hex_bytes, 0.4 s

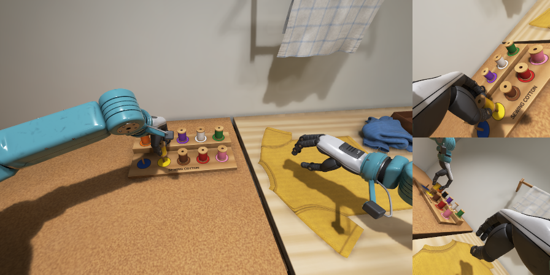R 260 362 343, -33 81 49, -46 -59 67, 24, tips 15 27 124, 21 66 125, 4 66 125. L -137 378 402, -1 100 3, -8 3 -100, 23, tips 15 -28 124, 21 -66 125, 4 -65 125. Base. Head 0 40. Camera 1259, 0 64 76, 100 0 0

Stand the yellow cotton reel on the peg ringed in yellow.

800800800800800800BF98008008008008008008008008008018058D7800800800E9C800800800800800800800800800800800800800800
